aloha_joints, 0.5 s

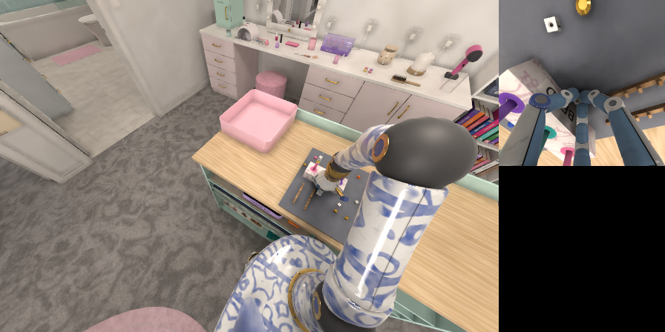R joints -25 29 -11 122 7 23 -108, 460 105 26, 12 -1 -99, -46 88 -7, 6, tips 0 -14 146, 4 2 146, -13 8 146. Torso joints 503. Base. Camera -1 190 715, 47 31 -83, 55 -83 0
[-0.442, 0.512, -0.186, 2.127, 0.125, 0.396, -1.887, 0.04, 0.000, -0.014, 0.146, 0.004, 0.002, 0.146, -0.013, 0.008, 0.146, 0.503, 0.000, 0.000, 0.000]

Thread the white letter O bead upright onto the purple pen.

[-0.427, 0.491, -0.185, 2.154, 0.121, 0.390, -1.899, 0.02, 0.000, -0.012, 0.146, 0.003, 0.002, 0.146, -0.011, 0.006, 0.146, 0.503, 0.000, 0.000, 0.000]
